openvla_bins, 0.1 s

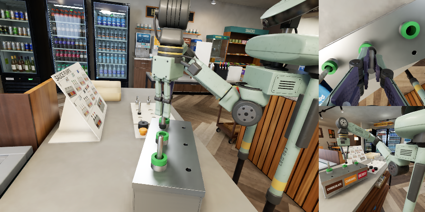R 15 11 500, -8 94 34, 52 -25 82, 8. Base. Camera 397, 8 -94 -34

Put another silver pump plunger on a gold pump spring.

129 129 127 128 128 128 0 128 128 128
